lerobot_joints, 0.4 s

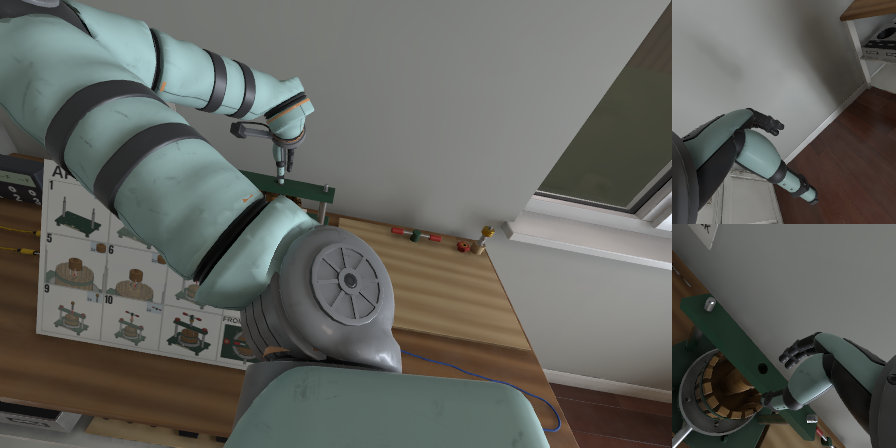R joints 121 39 105 122 -61 -56 -48, 201 -645 1017, -2 0 -100, 7 -100 0, 48, tips 12 9 105, 18 70 106, 4 69 106. L joints -15 92 49 125 115 -93 62, 396 397 1072, 0 0 -100, -100 0 0, 81, tips 13 10 103, 18 -89 104, 3 -89 105. Torso joints 210. Base. Head -85 38. Camera 88 -86 1344, -3 -79 -62, -98 -9 17
{"right_j1.pos": 121.5, "right_j2.pos": 38.8, "right_j3.pos": 105.4, "right_j4.pos": 121.8, "right_j5.pos": -60.9, "right_j6.pos": -56.2, "right_j7.pos": -47.6, "right_grip.pos": 59, "right_thumb_x.pos": 12.4, "right_thumb_y.pos": 9.2, "right_thumb_z.pos": 104.6, "right_index_x.pos": 17.7, "right_index_y.pos": 69.7, "right_index_z.pos": 105.5, "right_middle_x.pos": 3.6, "right_middle_y.pos": 69.4, "right_middle_z.pos": 105.6, "left_j1.pos": -15.1, "left_j2.pos": 91.7, "left_j3.pos": 49.2, "left_j4.pos": 125.2, "left_j5.pos": 114.7, "left_j6.pos": -93.0, "left_j7.pos": 61.7, "left_grip.pos": 100, "left_thumb_x.pos": 12.7, "left_thumb_y.pos": 10.3, "left_thumb_z.pos": 103.3, "left_index_x.pos": 17.8, "left_index_y.pos": -89.0, "left_index_z.pos": 104.3, "left_middle_x.pos": 3.5, "left_middle_y.pos": -89.5, "left_middle_z.pos": 105.3, "t1.pos": 210.0, "forward.pos": 0.0, "left.pos": 0.0, "turn_left.pos": 0.0, "pan.pos": -85.0, "tilt.pos": 38.0}

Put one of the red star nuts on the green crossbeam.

{"right_j1.pos": 129.5, "right_j2.pos": 50.4, "right_j3.pos": 93.9, "right_j4.pos": 133.5, "right_j5.pos": -50.6, "right_j6.pos": -77.4, "right_j7.pos": -79.0, "right_grip.pos": 58, "right_thumb_x.pos": 12.4, "right_thumb_y.pos": 9.7, "right_thumb_z.pos": 104.7, "right_index_x.pos": 17.7, "right_index_y.pos": 68.7, "right_index_z.pos": 105.5, "right_middle_x.pos": 3.6, "right_middle_y.pos": 68.8, "right_middle_z.pos": 105.6, "left_j1.pos": -15.1, "left_j2.pos": 91.8, "left_j3.pos": 49.2, "left_j4.pos": 125.1, "left_j5.pos": 114.8, "left_j6.pos": -93.0, "left_j7.pos": 61.7, "left_grip.pos": 100, "left_thumb_x.pos": 12.7, "left_thumb_y.pos": 10.3, "left_thumb_z.pos": 103.3, "left_index_x.pos": 17.8, "left_index_y.pos": -89.0, "left_index_z.pos": 104.3, "left_middle_x.pos": 3.5, "left_middle_y.pos": -89.5, "left_middle_z.pos": 105.3, "t1.pos": 209.8, "forward.pos": -0.1, "left.pos": 0.1, "turn_left.pos": 0.0, "pan.pos": -84.9, "tilt.pos": 38.0}
